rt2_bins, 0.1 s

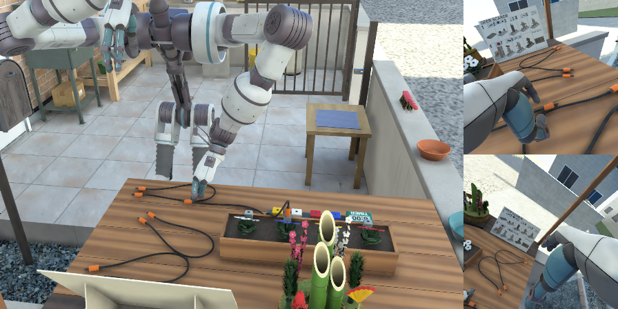R 598 70 567, 1 0 -100, 100 0 1, 119, tips 21 -14 152, 30 130 154, 6 130 155. L 483 216 31, 2 -30 -95, -100 -5 0, 18, tips 24 -31 133, 26 -85 135, 9 -54 93. Camera 1709 598 926, -85 -17 -50, -19 98 -2

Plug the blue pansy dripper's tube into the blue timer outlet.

0 128 128 128 128 128 128 0 128 128 128 128 128 128 128 128 128 128 128 128 128 128 129 216 128 128 128 128 128 128 128 128 128
